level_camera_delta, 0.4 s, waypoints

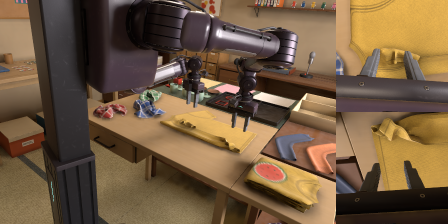R 339 454 946, 6 99 8, -80 0 60, 42. L 151 444 1170, 3 100 2, 61 0 -79, 42. Base. Camera 1332, 2 39 92, 100 -6 0

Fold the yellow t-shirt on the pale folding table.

R502496502503500497500 L501495502504500496500 B500500500
